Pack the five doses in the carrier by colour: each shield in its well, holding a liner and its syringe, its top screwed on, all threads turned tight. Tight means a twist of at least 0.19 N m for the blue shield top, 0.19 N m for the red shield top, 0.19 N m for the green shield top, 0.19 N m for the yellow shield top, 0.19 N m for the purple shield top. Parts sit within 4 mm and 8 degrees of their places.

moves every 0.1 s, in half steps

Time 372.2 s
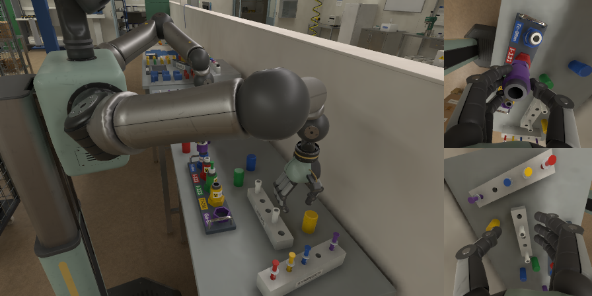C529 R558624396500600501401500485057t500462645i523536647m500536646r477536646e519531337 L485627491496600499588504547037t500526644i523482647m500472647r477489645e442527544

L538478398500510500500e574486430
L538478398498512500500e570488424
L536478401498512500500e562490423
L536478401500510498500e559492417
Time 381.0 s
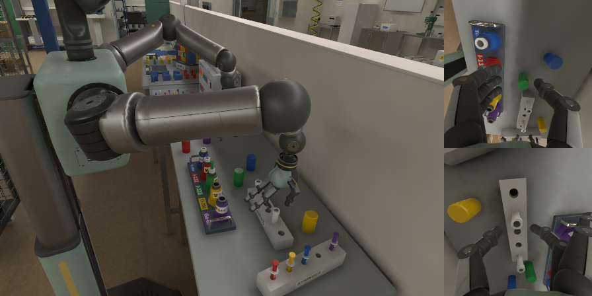C529 R552648421494600499404494474047t500464645i523601631m500529647r477603629e528542362 L509630512498600498596503528056t500538645i523464647m500464647r477464647e448528539

Rt500512497i500499501m500480494r500497503 L503488608
Rt500502500i500501498m500501500r500500499 L503488608502500498500
Rt500503500m500502501r500500499 L505488608
Rt500500501i500503497m500510503 L505490604502498498500
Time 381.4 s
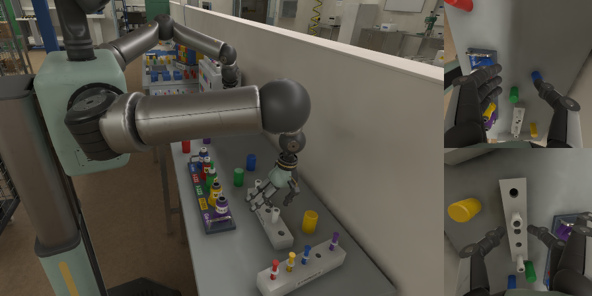C529 R552648421494600499404494474038t500469644i523599632m500524646r477599632e528542362 L511628535499600499596501528056t500538645i523464647m500464647r477464647e442528544

R498498498i500502498 L502490590e495514510
Rr500502498 L500488568
Rm500502500 L500488542
Rr500502498 L500490520
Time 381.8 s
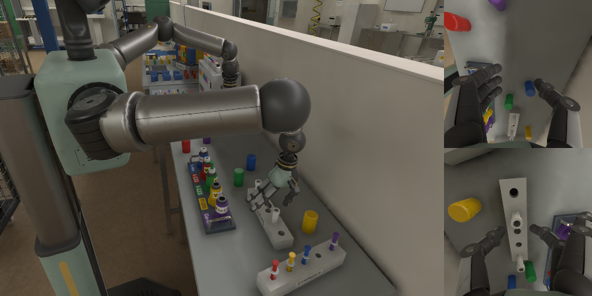C529 R552648421494600499404494474041t500469645i523598633m500528647r477597634e528541362 L512626549500600499596501529056t500538645i523464647m500464647r477464647e440529546

Ri500503498r500505495 L498494504
L498496498502500500500
Ri500504496
Ri500503497
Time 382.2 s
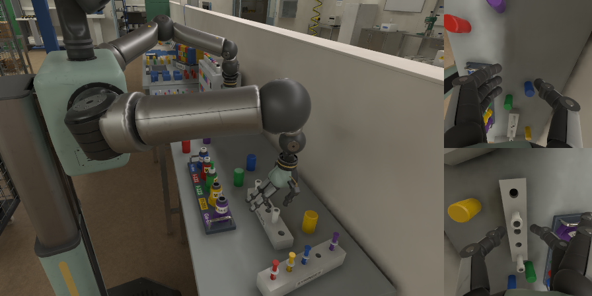C529 R552648421494600499404494474042t500469645i523601631m500529647r477598633e528541362 L512626549500600500596500529056t500538645i523464647m500464647r477464647e440529546

hold
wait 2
L498500496
hold
L498498496
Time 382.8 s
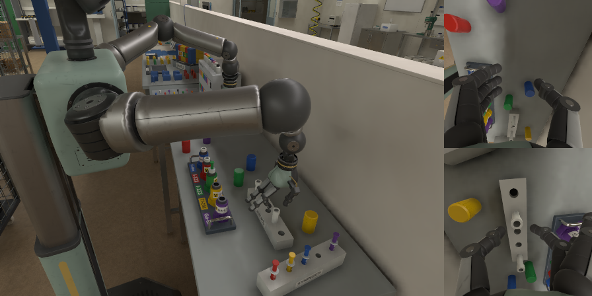C529 R552648421494600499404494474042t500469645i523602629m500529647r477598633e528541362 L512626549500600500596500529056t500538645i523464647m500464647r477464647e440529546

hold
L498498498
R498500498t500502500m500498500
R498508500t500503500m500495499
R498518502t500511497i500496504m500484495r500502498
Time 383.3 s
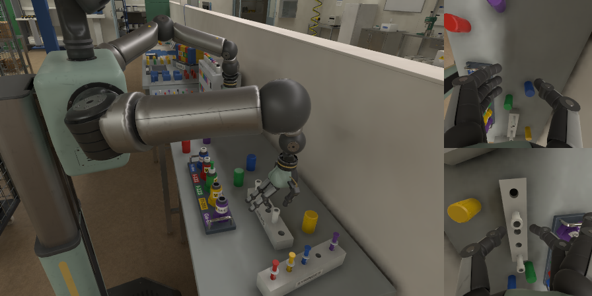C529 R552649421494600499404494474039t500470645i523602629m500527647r477598633e528542363 L512626549500600500596500529056t500538645i523464647m500464647r477464647e440529546

R498526502t500502500i500501500m500498500r500505496
R500530502t500502500m500498500
R500524500t500509498i500499501m500488497r500503498
R498512498t500500501i500501499m500502501r500503497
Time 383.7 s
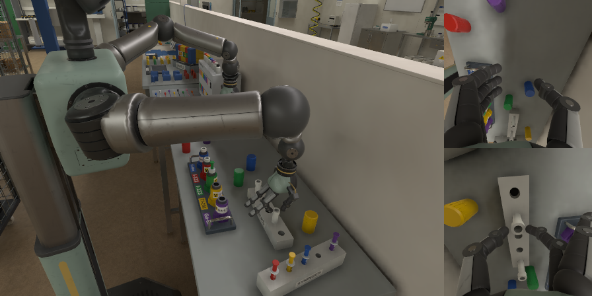C529 R552655422494600498404494474024t500476644i523601630m500518645r477601631e529545364 L512626549500600500596500529056t500538645i523464647m500464647r477464647e440529546

R498502498
R498500498m500507502
Ri500502498
Rm500501500
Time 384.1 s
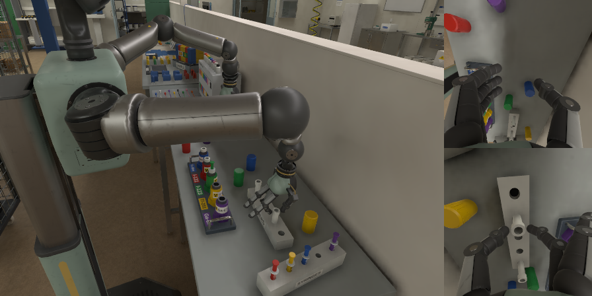C529 R552655422494600498404494474031t500475645i523601631m500524647r477602629e529546364 L512626549500600500596500529056t500538645i523464647m500464647r477464647e440529546

Rt500502500m500498500
Rt500505500m500495500
R500498498t500505500i500502498
Rt500505500m500495500
Rt500505500m500495500
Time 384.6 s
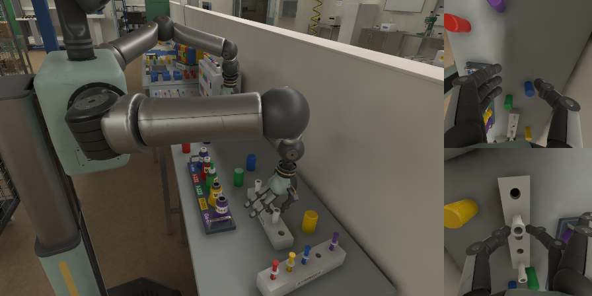C529 R552655422494600499404494474023t500479645i523601631m500520647r477603629e529546364 L512626549500600500596500529056t500538645i523464647m500464647r477464647e440529546

Rt500503499i500502498m500495498r500499501
Rt500506498i500499500m500489496r500495504
Rt500510496i500496503m500483493r500494505
Ri500494505m500484494r500494505
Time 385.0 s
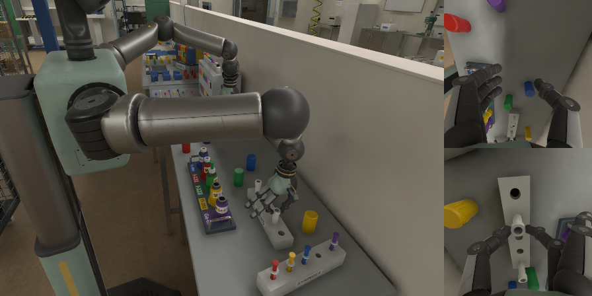C529 R552655422494600499404494474021t500480645i523598633m500519646r477600631e529546364 L512626549500600500596500529056t500538645i523464647m500464647r477464647e440529546

R498486498t500512496i500495504m500484494r500494505
R498468498t500511496i500497502r500493505
R498448498i500497502r500493505
R494438499r500493504
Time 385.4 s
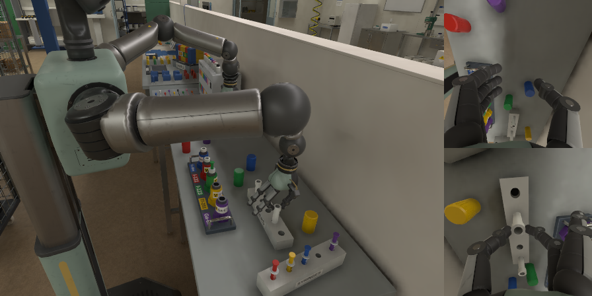C529 R552649422494600499404494474020t500481645i523590639m500518646r477591638e528543363 L512626549500600500596500529056t500538645i523464647m500464647r477464647e440529546

R487432507i500497502r500493504
R473434514i500497502r500493504
R450442526r500493504e493468511
R427452540e494470521
